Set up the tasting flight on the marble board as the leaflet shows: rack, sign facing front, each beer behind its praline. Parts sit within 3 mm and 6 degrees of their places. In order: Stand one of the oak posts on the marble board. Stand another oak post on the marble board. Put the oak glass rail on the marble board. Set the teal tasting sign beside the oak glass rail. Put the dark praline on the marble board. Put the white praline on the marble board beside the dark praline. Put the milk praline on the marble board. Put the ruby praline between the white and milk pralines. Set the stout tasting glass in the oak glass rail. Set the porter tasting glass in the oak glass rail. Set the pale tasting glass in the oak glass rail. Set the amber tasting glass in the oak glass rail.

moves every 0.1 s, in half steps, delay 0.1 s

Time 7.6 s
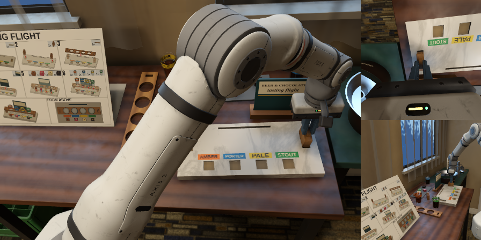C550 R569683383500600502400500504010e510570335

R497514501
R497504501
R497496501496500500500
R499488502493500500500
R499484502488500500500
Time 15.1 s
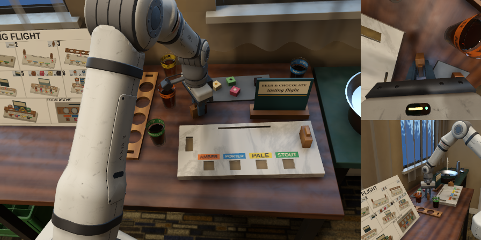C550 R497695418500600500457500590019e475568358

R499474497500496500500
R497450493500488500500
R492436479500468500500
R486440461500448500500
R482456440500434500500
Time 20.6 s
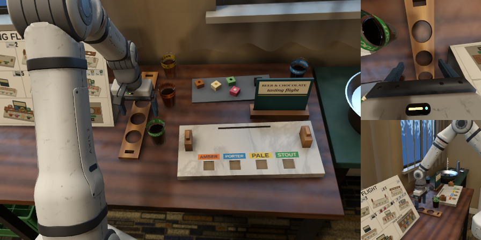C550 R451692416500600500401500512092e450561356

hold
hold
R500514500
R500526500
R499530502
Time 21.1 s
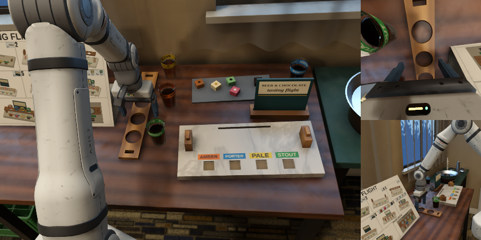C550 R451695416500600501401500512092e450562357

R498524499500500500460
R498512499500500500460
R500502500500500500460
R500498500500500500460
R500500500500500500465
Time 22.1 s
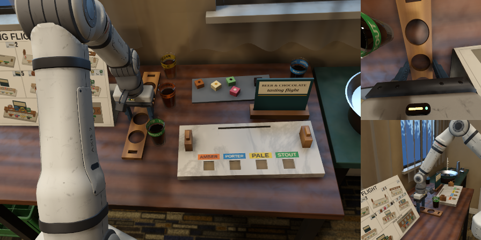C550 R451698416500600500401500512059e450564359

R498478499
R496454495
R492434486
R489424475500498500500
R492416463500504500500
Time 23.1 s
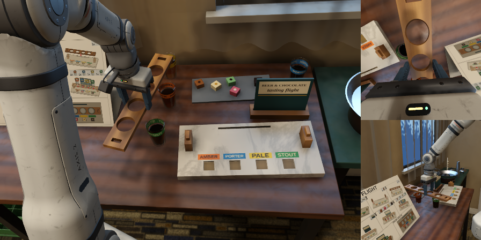C550 R461664401499600501411499545059e454544330

R605454465498570499500
R609462467498570499500
R611472467499570497500
R613484468501566498500
R611502471500560500500
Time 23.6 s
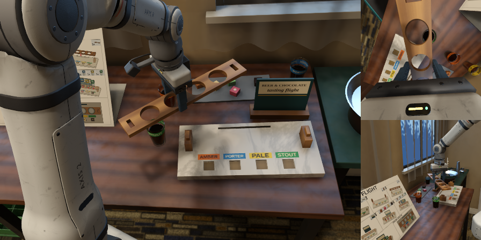C550 R490655391500600501457499590059e462541321

R611522476498554499500
R606546480499546497500
R597564482499540497500
R583576487501532498500
R565580493501524498500
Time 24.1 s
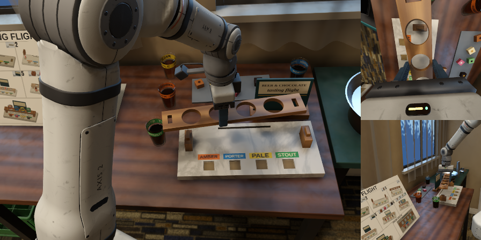C550 R516668386500600500497500600059e477547328

R538568495500514500500
R518550497500506500500
R505528499
hold
R500500500
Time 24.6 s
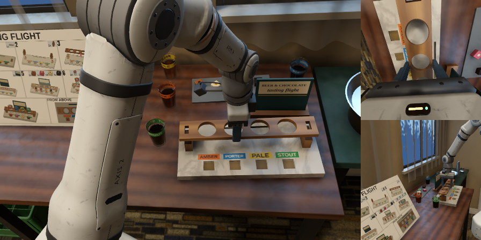C550 R522679385500600500504500600059e483552334

hold
hold
hold
hold
R501502498
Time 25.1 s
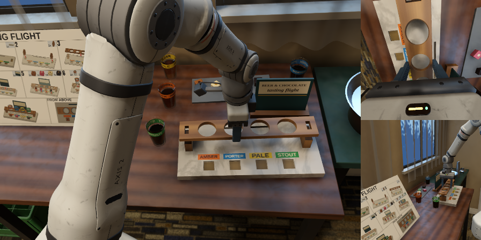C550 R522679385500600500504500600059e484552334

R502504497
R502506497
R501506498
R500508500
R500510500
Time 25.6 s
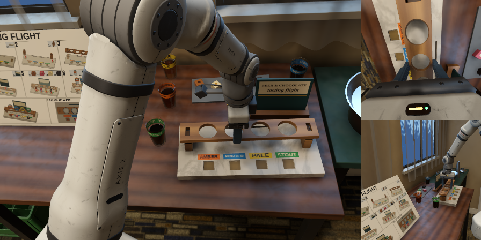C550 R522681385500600500504500600059e484553334

R498510499
R500508500
R500508500
R500508500
hold
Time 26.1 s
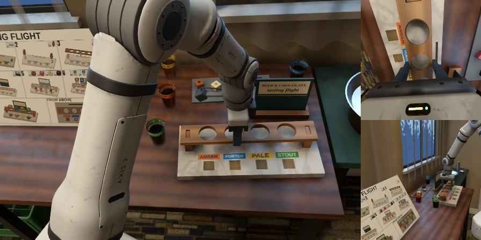C550 R522684384500600500504500600059e485554336

hold
R500500500
hold
R500500500500500500515
hold
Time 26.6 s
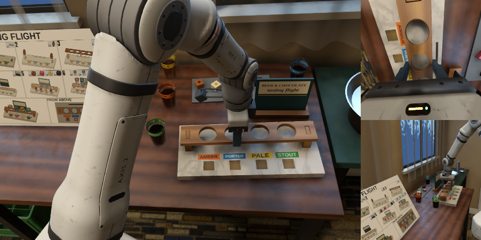C550 R522684384500600500504500600062e485554336

hold
hold
hold
hold
R503478502
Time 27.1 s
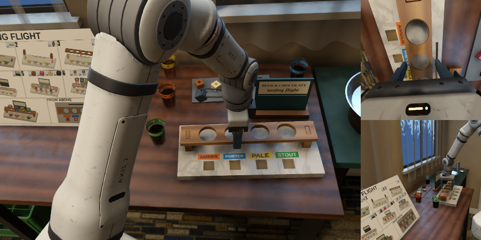C550 R522684385500600500504500600074e485554336

R510454506500502500500
R527438517
R545430530500504500460
R560426541500504500460
R565424547500504500460
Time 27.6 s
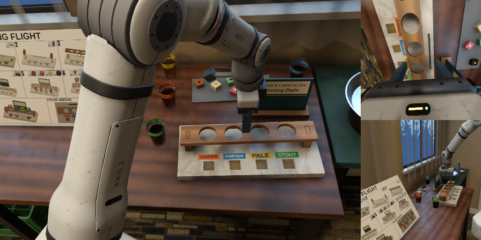C550 R531667391500600500506500600072e485552332

R568436553500504500460
R565452563500504500465
R560472571
R553490574
R539504559
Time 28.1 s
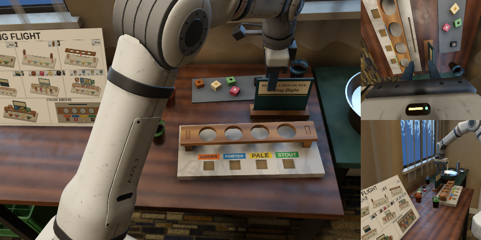C550 R548656408500600500509500600028e493562341

R524512538
R510508518
hold
hold
hold
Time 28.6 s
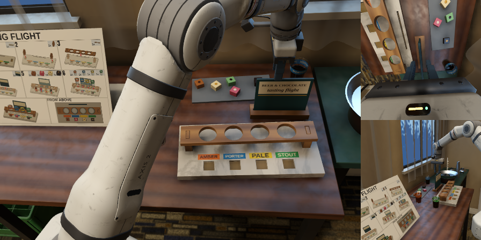C550 R552658413500600500509500600028e496566345

hold
R501518498500502500500
R503536499
R503546499
R500546500
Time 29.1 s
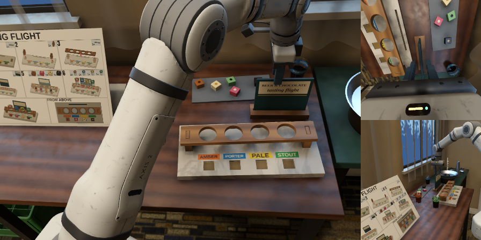C550 R552664413500600500510500600028e497569346

R500540500
R500534500
R500518500
R500504500
hold
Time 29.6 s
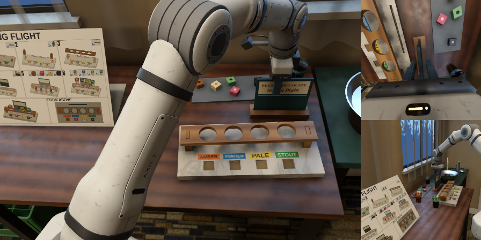C550 R552671413500600500510500600028e499571348

R500500500500500500472
R500498500
hold
hold
hold
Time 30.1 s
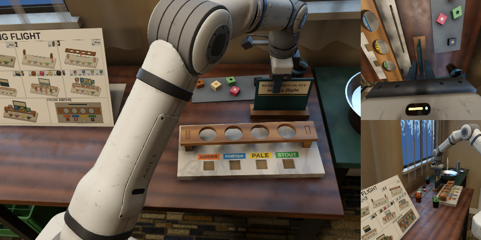C550 R552671413500600500510500600010e499571348

hold
hold
hold
hold
hold
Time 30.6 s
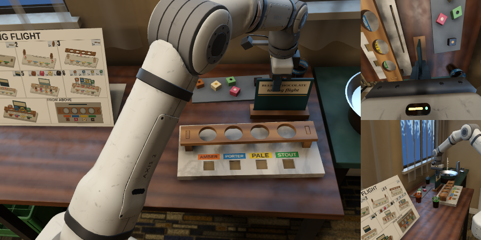C550 R552671413500600500510500600006e499571348

R498478499
R497460498
R486454492
R473464483
R448476473500496500500
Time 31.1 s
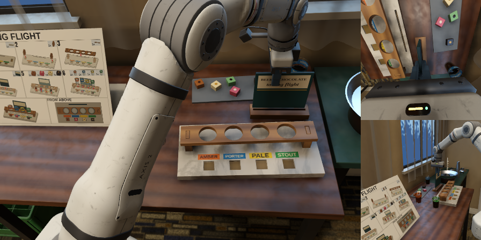C550 R549663411500600500510500600006e495566345

R428486461
R414490453500496500500
R412494452500494500500
R424498459498494499500
R443504470497496501500
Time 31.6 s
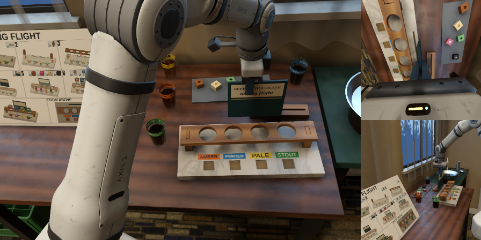C550 R528661400501600501505499600006e482552335

R468518483499498502500
R490530494
R498522499
hold
R498498499
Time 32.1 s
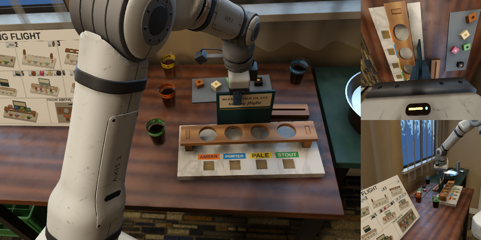C550 R523665398501600500504500600006e481552335

hold
hold
hold
hold
R502502497500500496500
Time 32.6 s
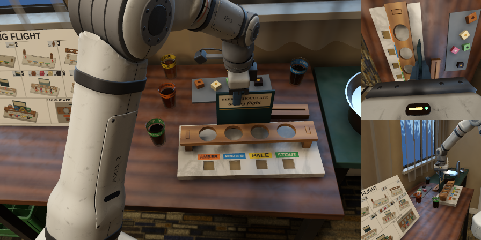C550 R523665398501600500504500600006e481552335

R505504496500498493500
R502506497
R500506500499500497500
R498506499
R498506499
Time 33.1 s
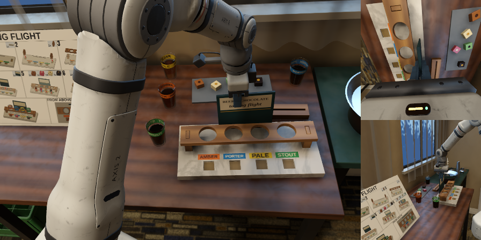C550 R524667397504600500503500600006e480552335

R497506501
R497504501
R498504499501500503500
R503504499501500505500
R505506499
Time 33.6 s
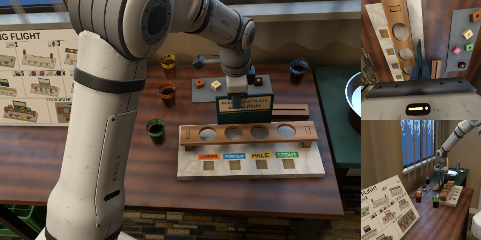C550 R524668397503600500503500600006e481552336

R504508500500500504500
hold
hold
R500500500
hold
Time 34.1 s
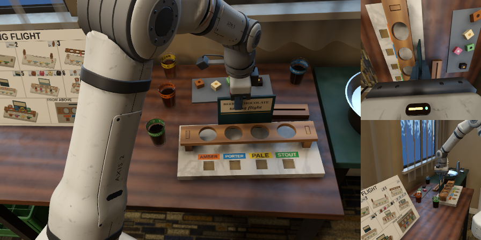C550 R524669397500600500503500600006e483553336

hold
R501498498500496500500
R501498498500494500510
R501498498500496500507
hold
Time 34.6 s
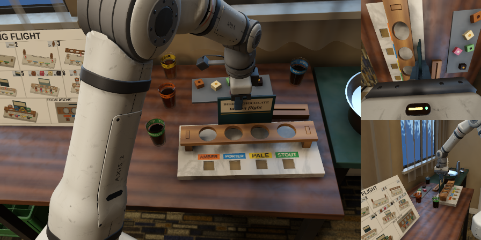C550 R524669397500600500501500600013e483553336

hold
hold
hold
hold
R500478500
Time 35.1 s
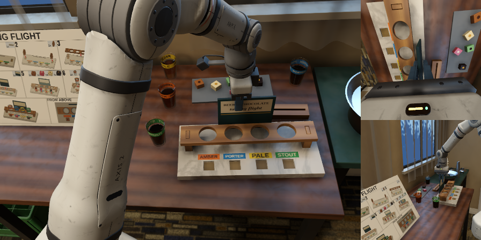C550 R524669397500600500500500600013e483553336

R498454499
R498442499
R499444502500500500526
R504456512
R511470525
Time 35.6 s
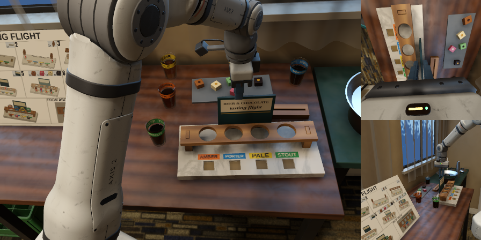C550 R525656398500600500500500600019e479549332

R517498541
R524522557500502500500
R528538566
R532546571500502500500
R538554577
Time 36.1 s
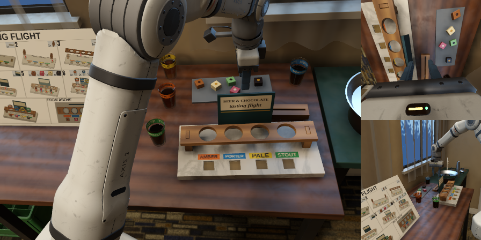C550 R531662414500600500502500600039e486560344

R541562583501502498500
R542568586
R541568583
R540566580503502499500
R535560573
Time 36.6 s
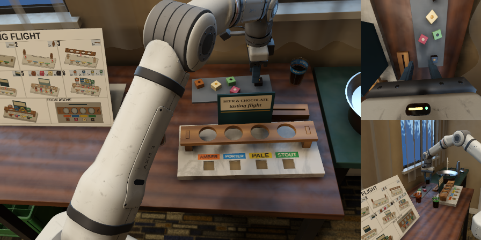C550 R543679436500600500503500600039e496586363

R526550553
R515540533
R508520514
R502506504500500500500
R500498500
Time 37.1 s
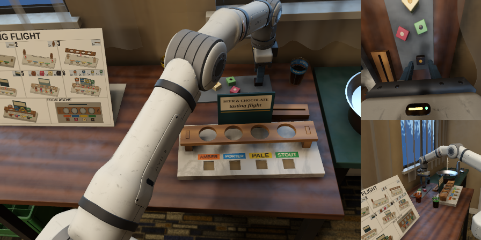C550 R547688444500600500504500600039e499601368

hold
hold
hold
hold
hold
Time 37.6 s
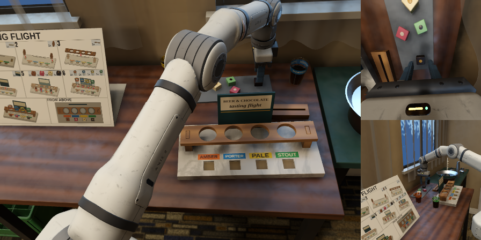C550 R546688444500600500504500600039e499601368

R491478480500500500503
R480454460
R468432436
R460428420
R457422413
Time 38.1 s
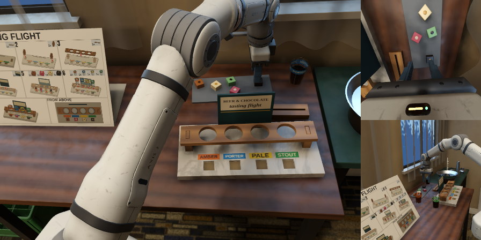C550 R540676432501600500504500600042e494579359

R456420410
R454424409
R456432410
R459448412
R467466419
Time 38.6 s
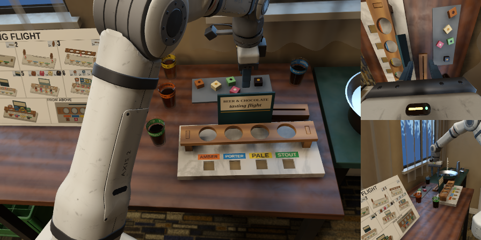C550 R528657408501600501504499600042e483554338

R476496436
R485522456
R492542479497498501500
R497550493
R498550499500500500500
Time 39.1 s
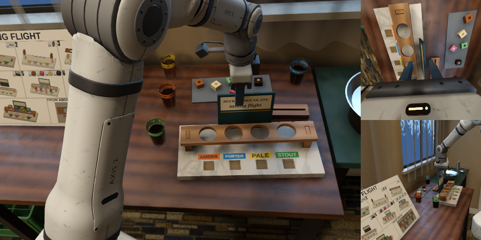C550 R524663397501600500503500600042e481551334

R500544500
R501524498
R500508500
hold
hold
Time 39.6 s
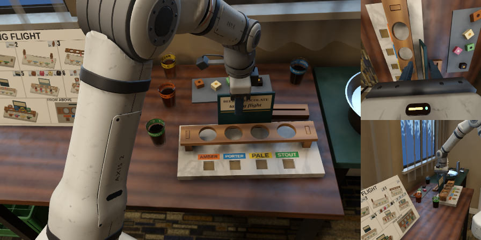C550 R524669397501600500503500600042e482553336

R500498500500500500460
R500498500500500500460
R500500500500500500460
hold
R501500498500500500468
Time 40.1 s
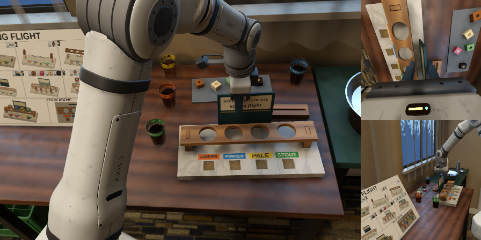C550 R524669397501600500503500600023e482553336

hold
hold
hold
hold
R500500500500496500500
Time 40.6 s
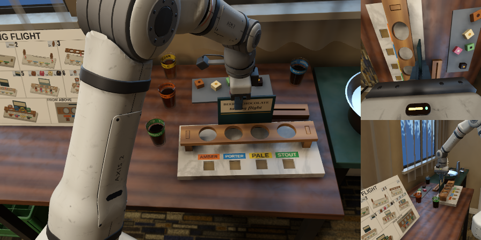C550 R524669397501600500503500600006e482553336

R500500500500494500510
R498500499500496500507
hold
hold
R500498500500498500500
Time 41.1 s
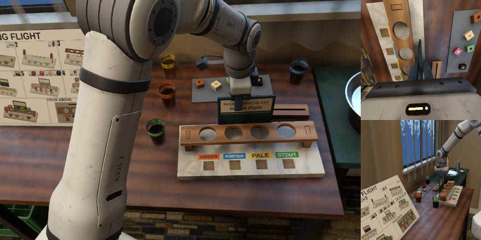C550 R524669397501600500501500600013e482553336

hold
hold
hold
R500478500500500500526
R500454500
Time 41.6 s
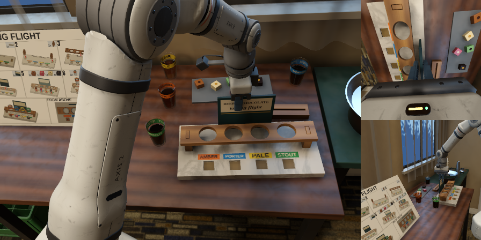C550 R524667397501600500500500600013e482552335

R501442498
R500442500
R501444505
R504450512
R513480533
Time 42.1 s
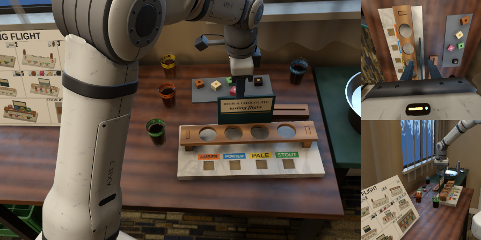C550 R525652398501600500500500600039e478548331

R524512557500502500500
R533540576
R540554585500502500500
R542564586
R543572584
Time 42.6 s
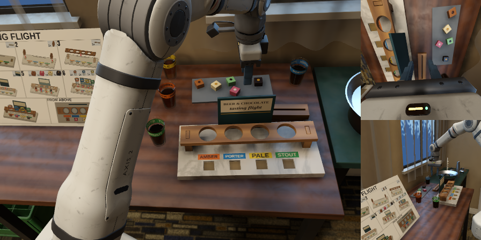C550 R534662418500600499502501600039e488564348

R542574581501502498500
R540576580
R538574579503502499500
R534568575
R525556555
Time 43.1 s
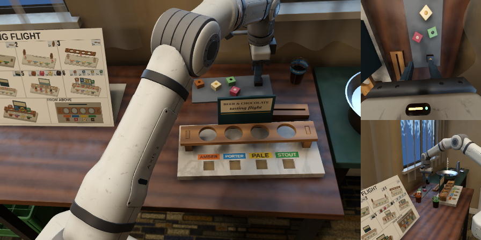C550 R544682440500600500503500600039e498592365

R515542533501502498500
R506522513
hold
hold
hold
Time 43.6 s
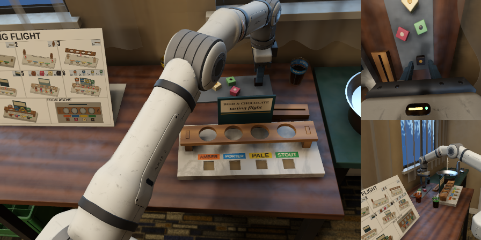C550 R546688444501600500504500600039e499601368

hold
hold
hold
R503514499501500503500
R503528499
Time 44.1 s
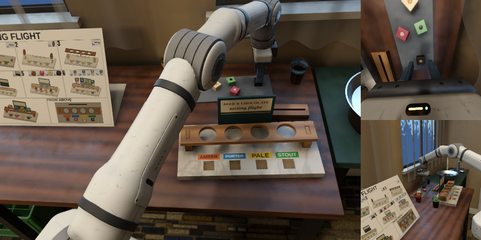C550 R546689444500600500504500600039e499602368

R503534499
R500528500500500500484
hold
hold
hold
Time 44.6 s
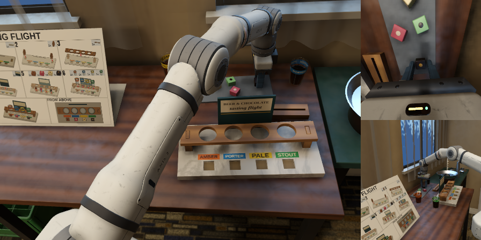C550 R547695444500600500504500600026e500605369

hold
hold
hold
R501474494
R505448484
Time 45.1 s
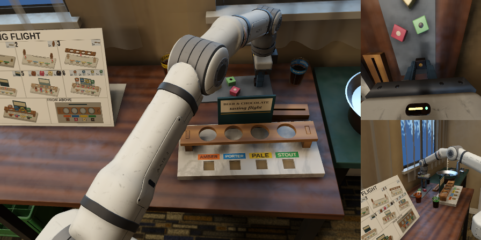C550 R547693443500600500504500600025e500603369

R515436455
R524442426
R530446404
R532450393
R530456389499498502500
